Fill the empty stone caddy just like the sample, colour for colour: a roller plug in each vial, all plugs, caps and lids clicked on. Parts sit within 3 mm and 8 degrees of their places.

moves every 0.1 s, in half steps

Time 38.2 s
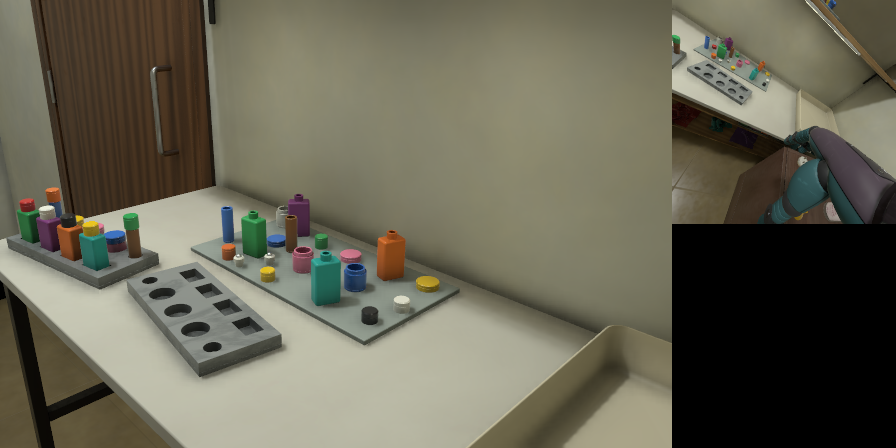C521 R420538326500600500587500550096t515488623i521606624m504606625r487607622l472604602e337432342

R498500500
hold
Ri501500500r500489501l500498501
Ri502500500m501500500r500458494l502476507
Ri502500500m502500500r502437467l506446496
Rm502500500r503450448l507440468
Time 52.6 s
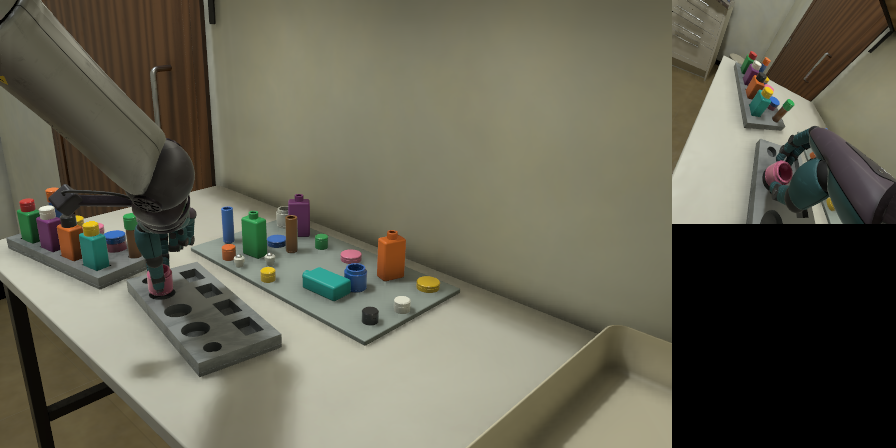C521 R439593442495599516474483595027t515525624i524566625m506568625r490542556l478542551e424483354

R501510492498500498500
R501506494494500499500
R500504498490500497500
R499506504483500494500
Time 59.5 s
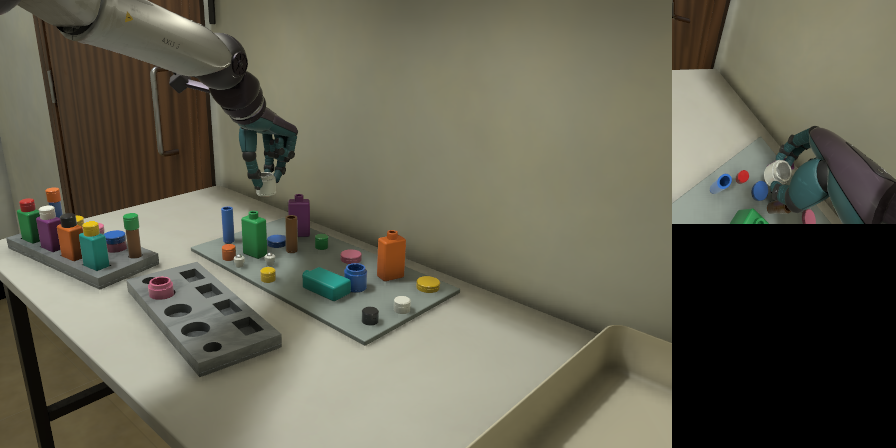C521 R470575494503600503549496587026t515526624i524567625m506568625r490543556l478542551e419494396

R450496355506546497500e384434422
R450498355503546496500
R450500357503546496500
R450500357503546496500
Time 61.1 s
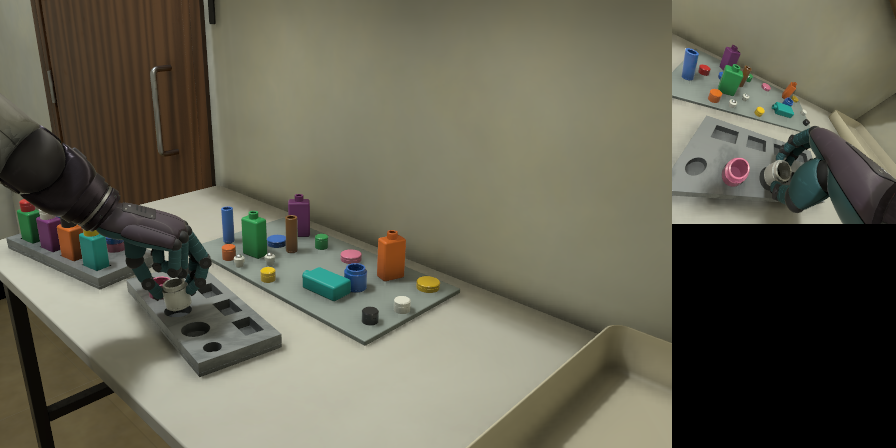C521 R447592430514599506595485526026t515526624i524567625m506568625r490543556l478542551e389480363

hold
hold
R498506500500500498500
R498514502
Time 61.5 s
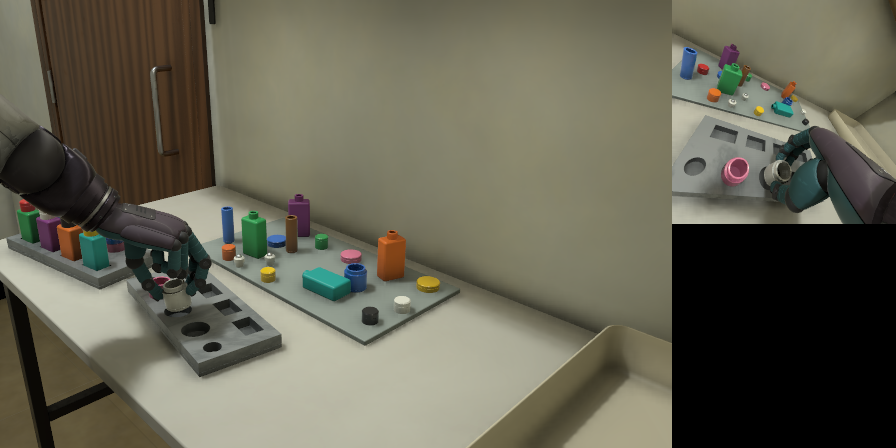C521 R447592430514599505596485525026t515526624i524567625m506568625r490543556l478542551e389480363

R494514501
R494510499
R496506497499500504500
R502506498497500510500
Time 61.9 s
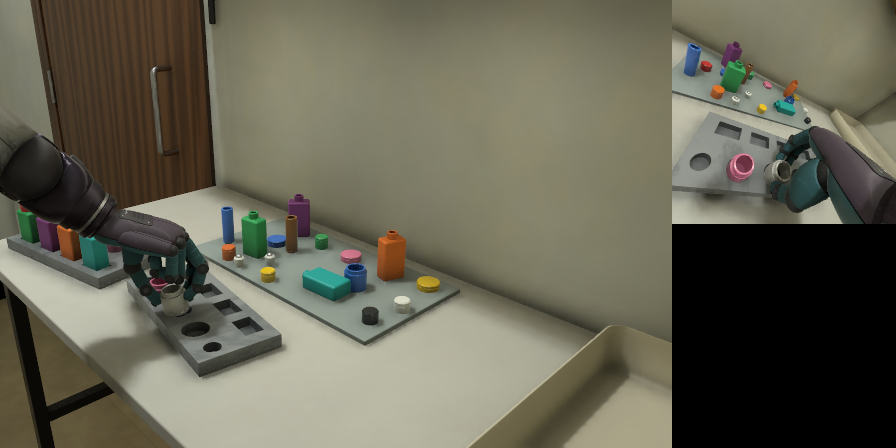C521 R446594430514599505596485525026t515526624i524567625m506568625r490543556l478542551e387480366

R506508499494500517500
R510510501495500523500
R510514501494500521500
R508516501498500516500
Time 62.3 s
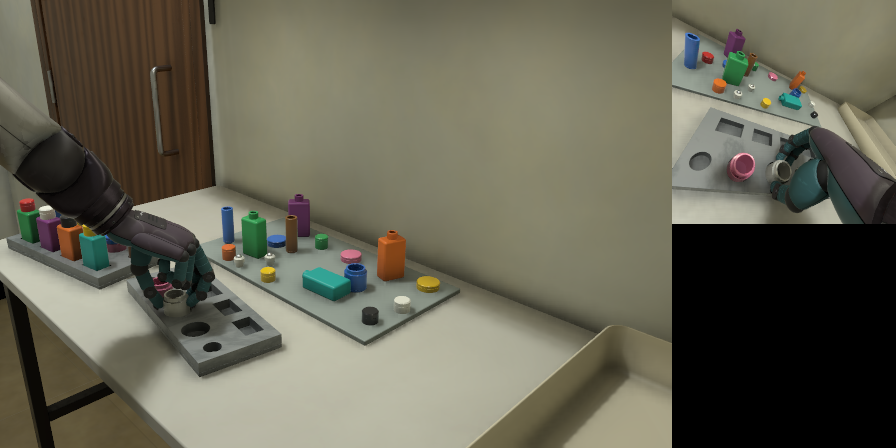C521 R447596430503600502597497525026t515526624i524567625m506568625r490543556l478542551e389480368

hold
hold
R502500498500500502500
hold
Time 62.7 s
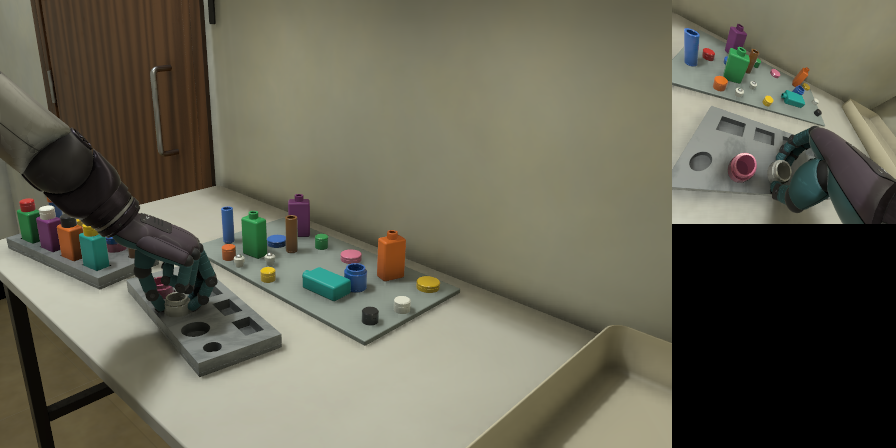C521 R448597430500600502597500526026t515526624i524567625m506568625r490543556l478542551e389481369

R502500498
hold
Rt501507499i499496499m500496499
R500498496t500501500i500500501m500499500
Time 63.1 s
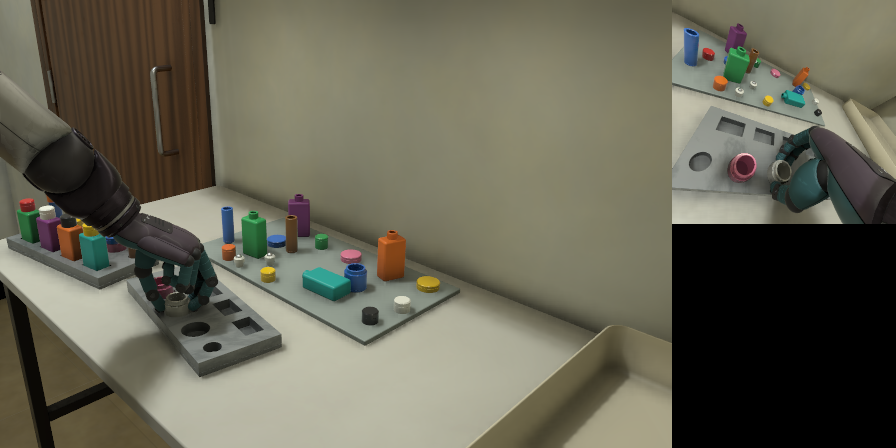C521 R448597430500600501597500526027t515525624i524567625m506568625r490543556l478542551e389481369

R500496496t500498500i500502500m500502500
R500494496t500496500i500504500m500505500
R502482498500502500500t500490500i500511500m500511500r500499502l500499501
R504462498500504500500i500510500r500497503l501497503
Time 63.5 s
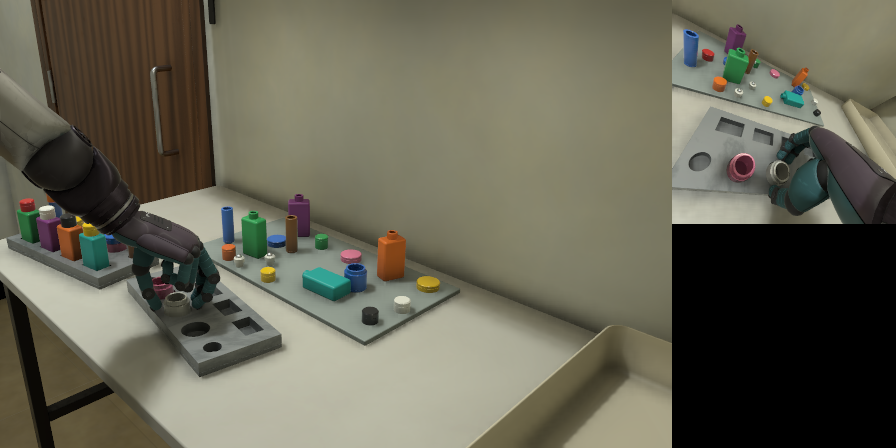C521 R448596430500600501597500525042t515519624i524575626m506576625r490542557l478541551e390481368

R517438504500510500500m500505500r500499505l500499504
R536418512500516500500t500498500i499501500r500499504l500499503
R563416524498522500500l501499505
R587426536498526500500r500500502
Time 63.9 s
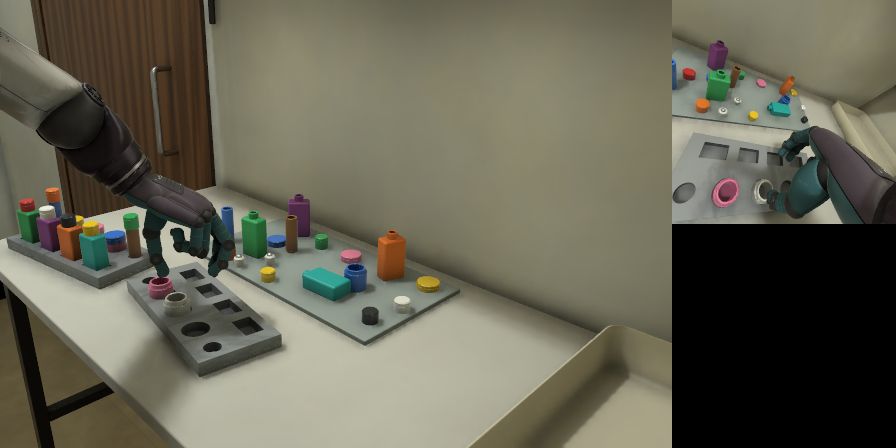C521 R454584433500600501599500516049t515515624i523579626m506579625r490541561l479539557e393479362

R606446541498526500500r500500502l501500504
R616464544500526500500r500500502l500500502
R622480545500526500500r500500502
R624490545500526500500r500500502
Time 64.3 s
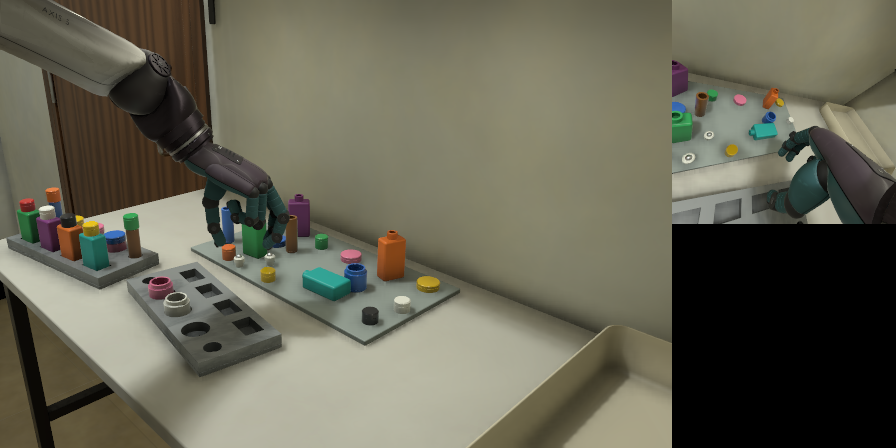C521 R472578440500600500600500501049t515515624i523578626m506579625r490541564l479539559e393482376

R626498545500526500500r500500502
R626502545500526500500
R626508543500528498500
R626514541500528498500
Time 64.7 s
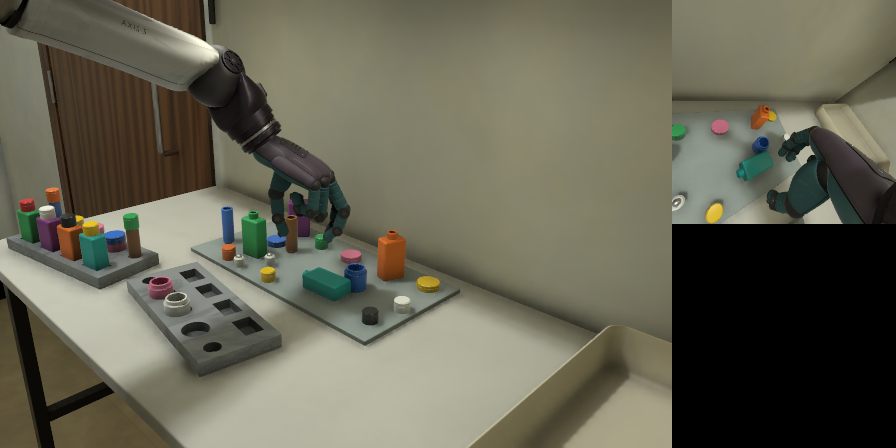C521 R493578448500600499599500486049t515515624i523578626m506579625r490541566l479539559e401491395

R611530535502524498500
R590552527502522500500
R559566517502516500500
R531566508
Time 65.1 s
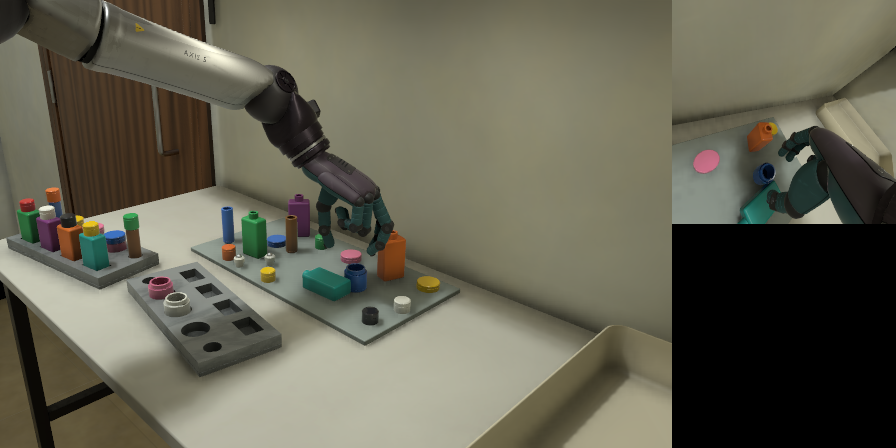C521 R507587453499600500597501475049t515515624i523578626m506579625r490541566l479539559e411502408

R512550501
R504528498
hold
hold
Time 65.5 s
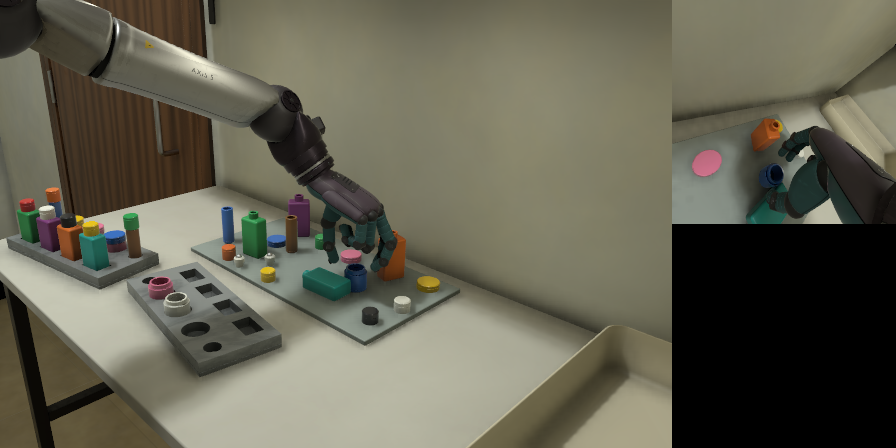C521 R508592453500600500597500474049t515515624i523578626m506579625r490541566l479539559e413505411

hold
hold
R500522498t500512500i500487500m500488500
R500540496
R500538496t500512500i500493500m500488500
